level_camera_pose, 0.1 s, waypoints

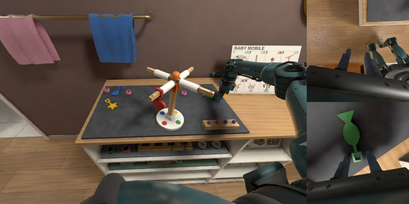R 401 454 553, -1 100 0, 46 1 89, 42. L -390 160 186, 1 100 9, 98 0 -22, 36. Base. Head -17 41. Camera 1318, 0 66 75, 100 0 0
R600613388499600500546501589042 L402540296501600509598500478036 B500500500 E500500

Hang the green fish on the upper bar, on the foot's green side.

R600613388499600500546500589042 L403540296502600508597500477036 B500501500 E501500
